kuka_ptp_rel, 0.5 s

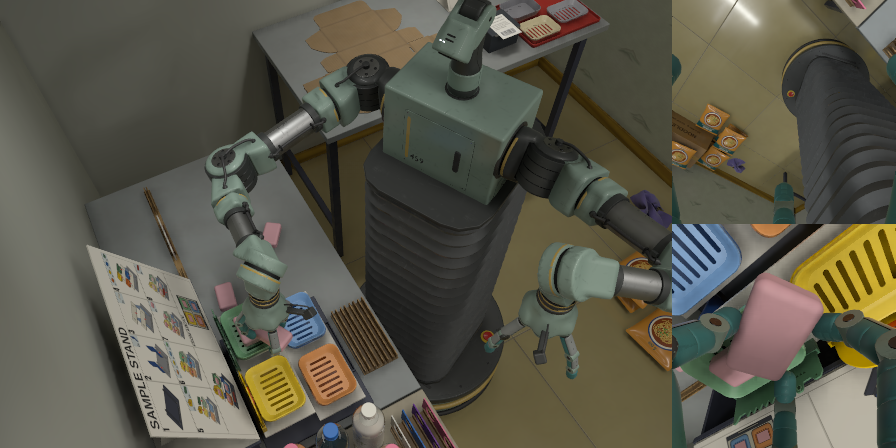R joints 81 23 -78 86 113 -116 101, 576 -102 212, 11 -1 -99, 99 -3 11, 54, tips 0 -41 147, 27 15 145, -29 18 146. L joints 113 73 -86 124 -121 137 -41, 344 361 378, 0 0 -100, 72 -70 -1, 142, tips 0 82 147, 71 -41 147, -71 -41 147. Torso joints 454. Base. Camera 913 393 1419, -44 -37 -82, -60 80 -4

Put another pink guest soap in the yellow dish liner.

R: PTP_REL {A1 -0.19, A2 -12.88, A3 -0.73, A4 -24.05, A5 -5.48, A6 4.89, A7 2.49}
R: GRIP(39.1)
R: SET_index({index_x 0.5, index_y 1.2, index_z 0.8})
L: PTP_REL {A1 0.03, A2 -0.12, A3 0.09, A4 0.14, A5 0.07, A6 0.06, A7 0.24}
